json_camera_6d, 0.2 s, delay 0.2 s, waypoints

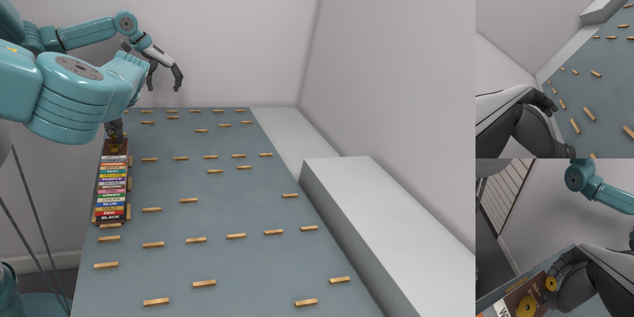R -309 -59 852, -9 85 52, -54 -48 69, 28, tips 15 25 124, 23 68 125, 7 68 125. L -246 -236 1112, -10 84 53, -96 5 -26, 66, tips 15 -7 124, 21 -87 126, 4 -87 125. Base. Camera 512, 10 -85 -52
{"right": {"position": [-0.309, -0.059, 0.852], "rotation": [-0.834, 0.220, -0.506, -0.544, -0.485, 0.685], "gripper": 0.028, "thumb": [0.015, 0.025, 0.124], "index": [0.023, 0.068, 0.125], "middle": [0.007, 0.068, 0.125]}, "left": {"position": [-0.246, -0.236, 1.112], "rotation": [0.243, 0.534, -0.810, -0.965, 0.047, -0.258], "gripper": 0.066, "thumb": [0.015, -0.007, 0.124], "index": [0.021, -0.087, 0.126], "middle": [0.004, -0.087, 0.125]}, "base": [0.000, 0.000, 0.000]}

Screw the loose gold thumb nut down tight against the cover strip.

{"right": {"position": [-0.310, -0.059, 0.852], "rotation": [-0.386, 0.454, -0.803, -0.917, -0.281, 0.282], "gripper": 0.028, "thumb": [0.015, 0.025, 0.124], "index": [0.023, 0.068, 0.125], "middle": [0.007, 0.068, 0.125]}, "left": {"position": [-0.246, -0.236, 1.112], "rotation": [0.244, 0.538, -0.807, -0.965, 0.053, -0.257], "gripper": 0.065, "thumb": [0.015, -0.007, 0.124], "index": [0.022, -0.087, 0.126], "middle": [0.003, -0.088, 0.125]}, "base": [0.000, 0.000, -0.001]}
